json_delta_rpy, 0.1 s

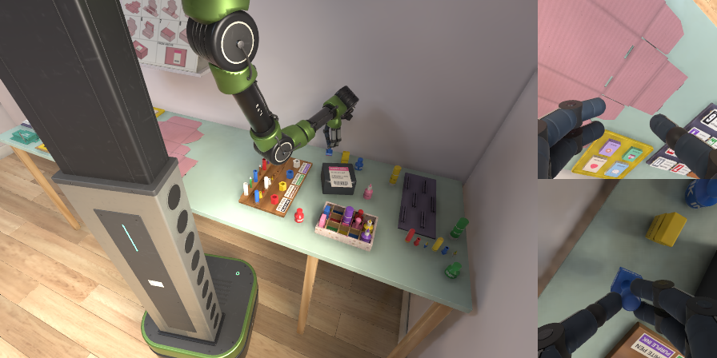R 496 -509 85, -7 -5 -100, -86 -50 9, 7, tips 0 -12 144, 12 11 146, -12 12 146. L 378 428 194, 17 23 -96, -28 94 17, 39, tips 0 29 145, 12 -27 146, -12 -27 146. Base. Camera -541 -443 792, 73 15 -67, 19 -98 -1

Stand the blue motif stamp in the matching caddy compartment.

{"right": {"position": {"x": -2.0, "y": -0.5, "z": 9.0}, "rotation": {"roll": 0.0, "pitch": 0.0, "yaw": -0.5}, "grip": 0.00, "index": {"index_x": 0.0, "index_y": 1.0, "index_z": 0.0}, "middle": {"middle_x": 0.0, "middle_y": 1.0, "middle_z": 0.2}}}
